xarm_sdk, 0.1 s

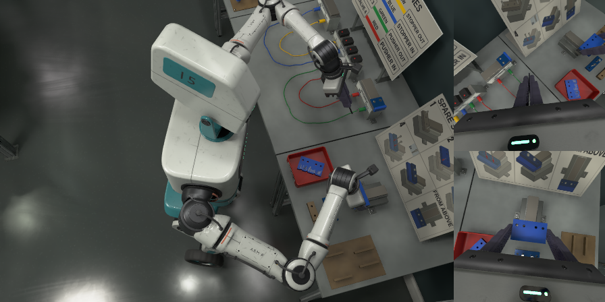R 542 -10 96, 38 18 -91, 41 -91 0, 91. L 469 283 201, 47 -9 -88, -19 -98 0, 4. Base. Camera 205 -489 1432, -9 39 -92, 99 17 -3
right.set_servo_cartesian([542.3, -10.1, 96.1, -179.8, -24.9, 24.0])
right.set_gripper_position(604)
left.set_servo_cartesian([468.6, 283.3, 201.3, 179.9, -28.8, -10.6])
left.set_gripper_position(28)
base.move(0.0, 0.0, 0.0)

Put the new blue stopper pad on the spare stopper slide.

right.set_servo_cartesian([542.0, -10.5, 94.2, -179.8, -24.9, 24.1])
right.set_gripper_position(539)
left.set_servo_cartesian([468.5, 283.3, 201.3, 179.9, -28.8, -10.6])
left.set_gripper_position(3)
base.move(-0.2, 0.0, 0.0)
